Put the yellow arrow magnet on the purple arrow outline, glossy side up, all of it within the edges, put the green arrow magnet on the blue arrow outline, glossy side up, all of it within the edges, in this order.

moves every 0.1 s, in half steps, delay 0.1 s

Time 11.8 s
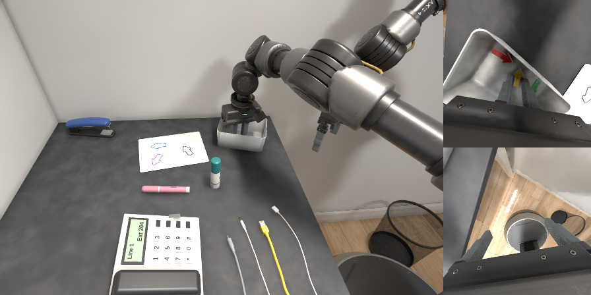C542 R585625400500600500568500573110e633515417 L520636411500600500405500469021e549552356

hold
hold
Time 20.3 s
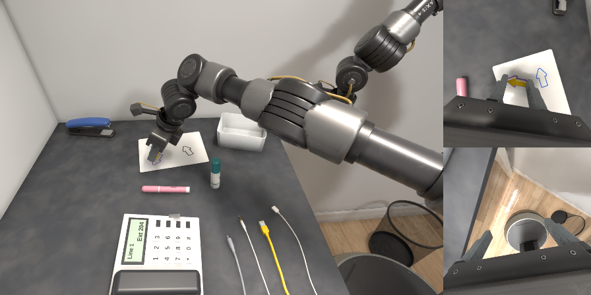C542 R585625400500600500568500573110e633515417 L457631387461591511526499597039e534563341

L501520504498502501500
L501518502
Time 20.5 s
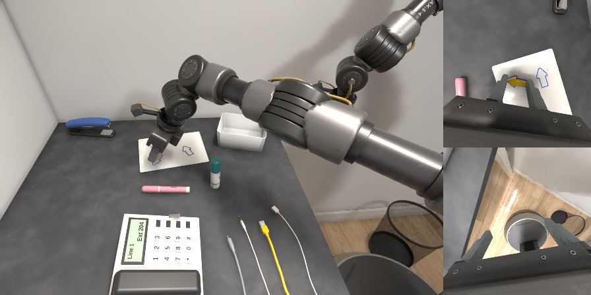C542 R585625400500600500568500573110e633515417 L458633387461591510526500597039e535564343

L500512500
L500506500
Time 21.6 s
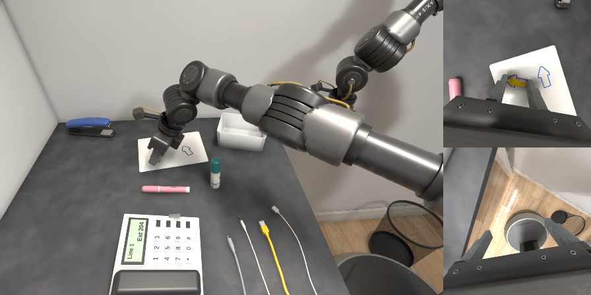C542 R585625400500600500568500573110e633515417 L458635388460591510526500596040e535566343

hold
L500496500
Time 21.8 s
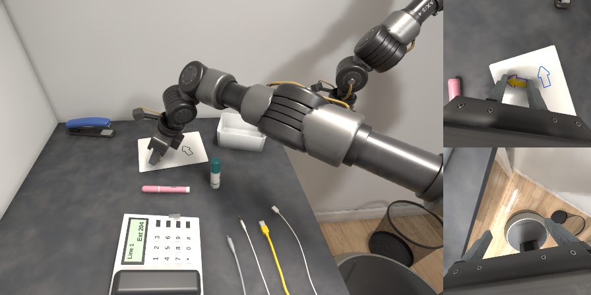C542 R585625400500600500569500573110e633515417 L458635388461591511527500596040e535566342

L500492500
L498494501
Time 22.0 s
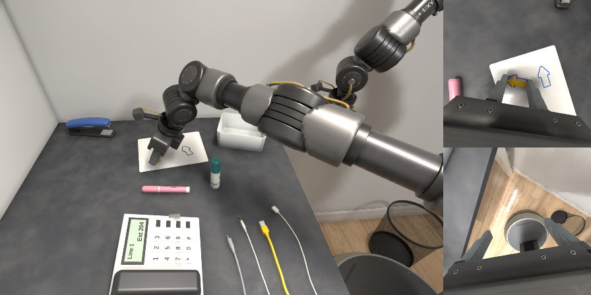C542 R585625400500600500569500573110e633515417 L458635388461591511526500596040e535566342

L496496500497498499500
L496502501
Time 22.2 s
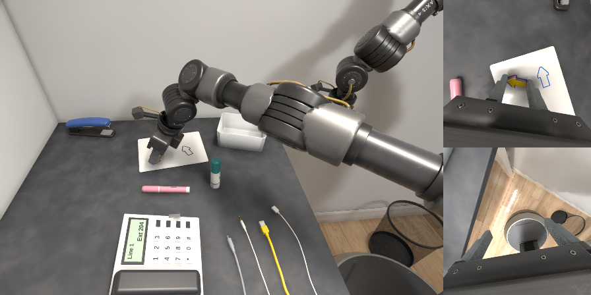C542 R585625399500600500568500573110e633515417 L457635388461591511526500596040e535565342

L499504503
L500504500
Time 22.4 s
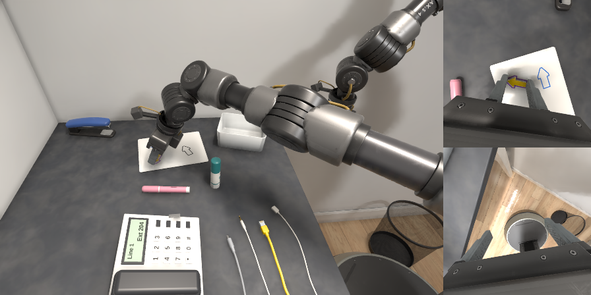C542 R585625400500600500568500573110e633515417 L457635388461592509526501597040e537569346

hold
hold
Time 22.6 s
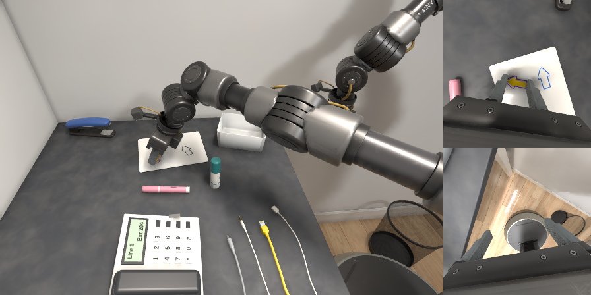C542 R585625400500600500568500573110e633515417 L457635388461592510526501597040e537569346

hold
hold
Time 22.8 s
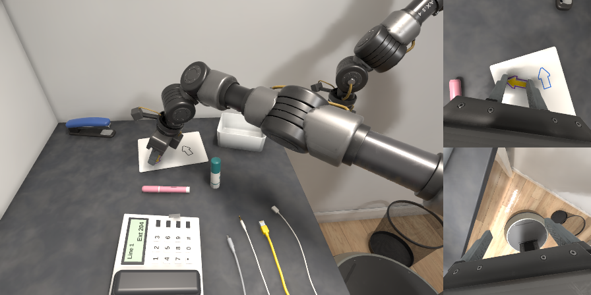C542 R585625399500600500568500573110e633515417 L457635388461592510526501597040e537569346

L500500500500500500511
hold
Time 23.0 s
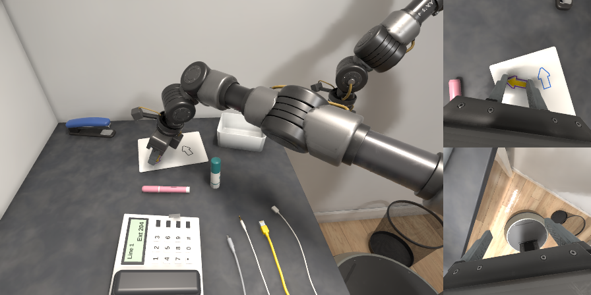C542 R585625400500600500568500573110e633515417 L457635388461592510526501597040e537569346

hold
hold
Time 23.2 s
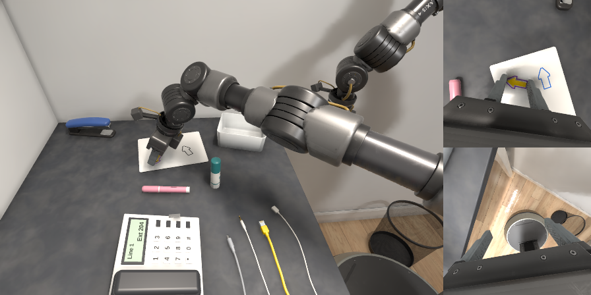C542 R585625400500600500568500573110e633515417 L457635388461592510526501597049e537569346

hold
hold
L503488501
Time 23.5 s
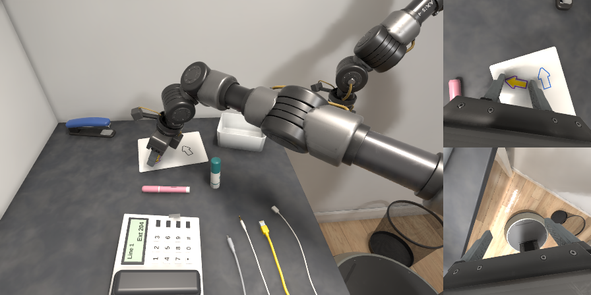C542 R585625400500600500568500573110e633515417 L457635388461592510526501597051e537569346

L505470502500502500500
L522450509497510499467
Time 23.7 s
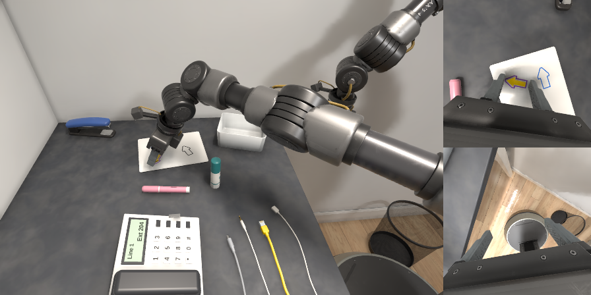C542 R585625400500600500569500573110e633515417 L457634388461592510526501597051e537569346

L552438519490522495500
L577438529482538492500
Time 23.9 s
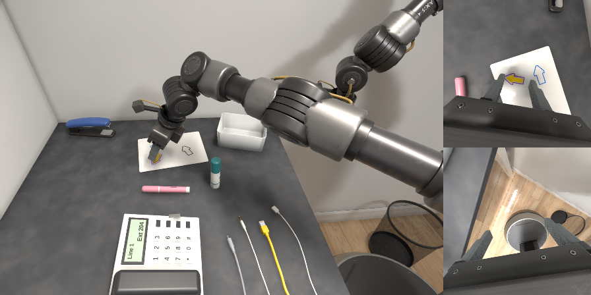C542 R585625400500600500569500573110e633515417 L460629389462592510530502595051e537564345

L592448534476554488500
L596462534473562485500
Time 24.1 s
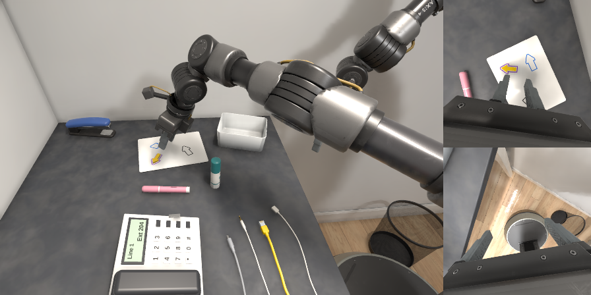C542 R585625399500600500568500573110e633515417 L468623392466594509543507590025e537556344

L599470536474566482500
L599474537476568481500
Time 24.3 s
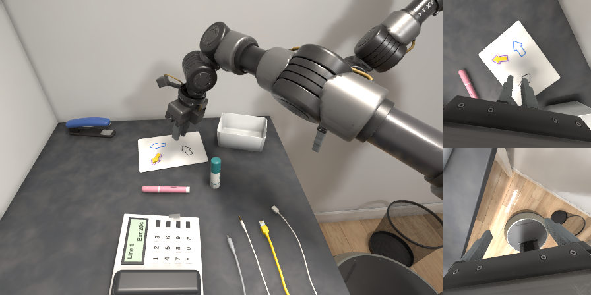C542 R585625400500600500569500573110e633515417 L477620396472596507562512577018e539551345

L601474537480568482500
L601478537482568481500
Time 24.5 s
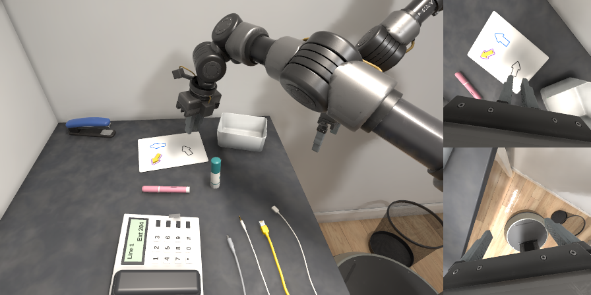C542 R585625400500600500569500573110e633515417 L487617399480598505579513560018e543547348

L601482535484568480500
L599500536487560482500
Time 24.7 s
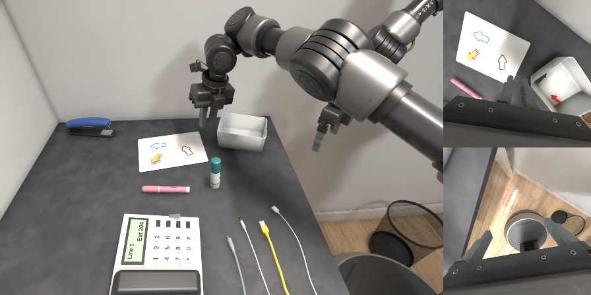C542 R585625400500600500568500573110e633515417 L497615403486599503591511539018e546543350

L596522534490550485500e525494521
L570550523494532489500e504516509
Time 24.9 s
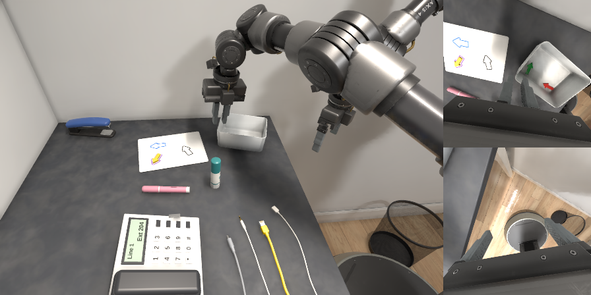C542 R585625400500600500568500573110e633515417 L506615406493600501598507520018e550541353

L533576507498516494500e484544502
L500578494e475554496
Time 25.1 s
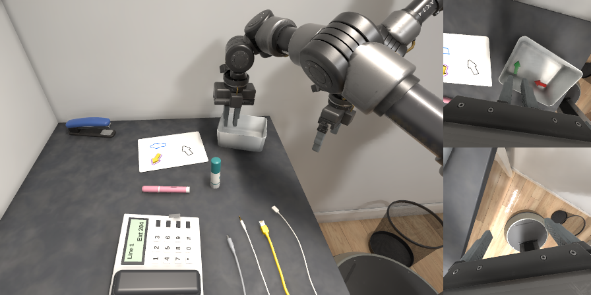C542 R585625400500600500568500573110e633515417 L513620409496600500599504510018e551542355

L491562493
L494534496
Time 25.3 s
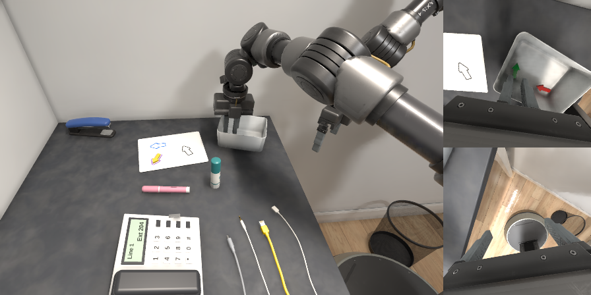C542 R585625400500600500568500573110e633515417 L512629408496600500600504509018e549547354

L499516498
L500506500
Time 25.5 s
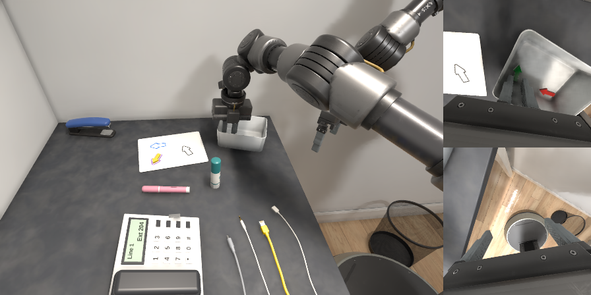C542 R585625400500600500568500573110e633515417 L512631407496600500600504509018e548550354

hold
hold
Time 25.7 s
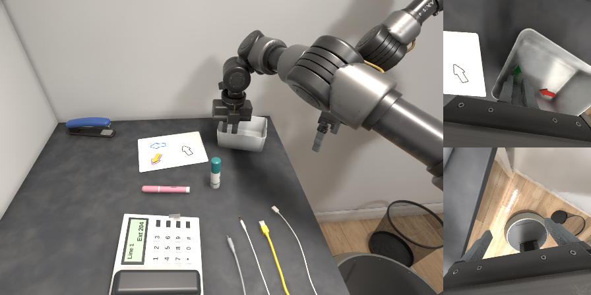C542 R585625400500600500569500573110e633515417 L512632407496600500600504509018e547550354

hold
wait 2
L497508499504500500500
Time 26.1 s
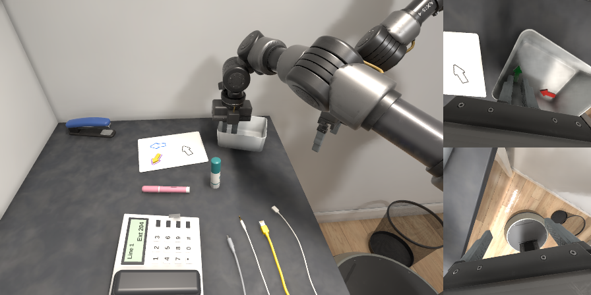C542 R585625400500600500569500573110e633515417 L512632408496600500600504509018e547551354

L497514499508502499500
L498518501508502499500
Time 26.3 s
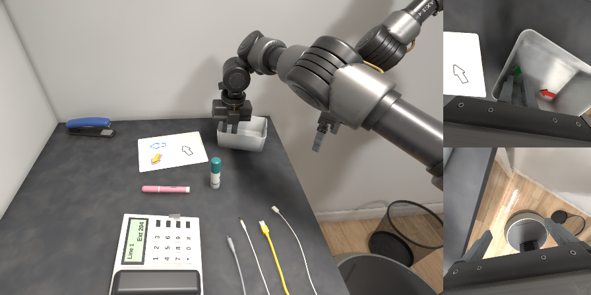C542 R585625400500600500569500573110e633515417 L512632408496600501600504509018e547550353

L498516501
L500512500
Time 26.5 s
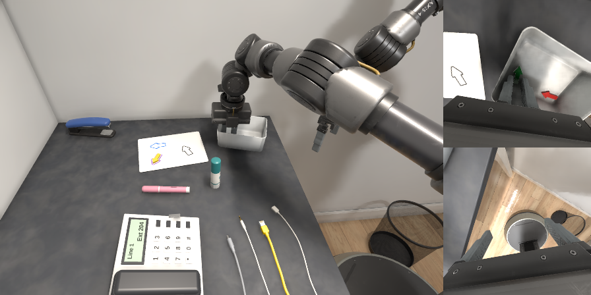C542 R585625399500600500568500573110e633515417 L511634407497600504600503508018e544551351

L501506502
hold
